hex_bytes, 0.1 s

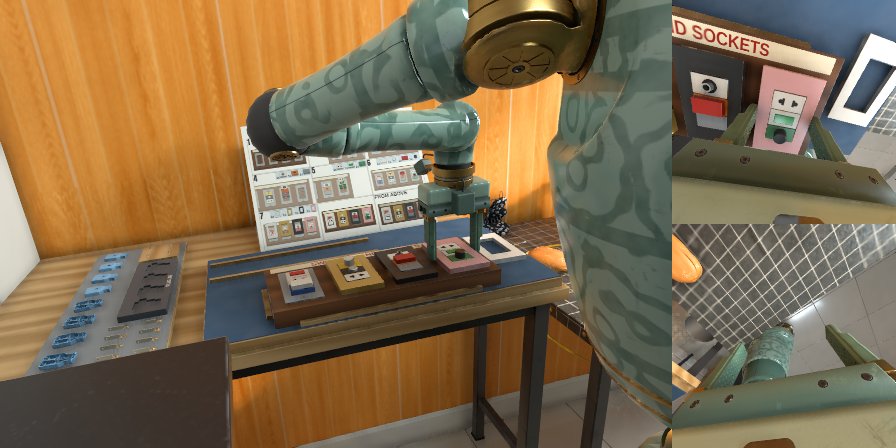R 694 294 824, 0 100 0, 99 0 -12, 110. L 178 340 755, 0 100 0, 97 0 23, 71. Base. Camera 408, -3 34 94, 100 8 0

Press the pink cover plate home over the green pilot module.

8008008008008008000007FF800827800800800752800800800
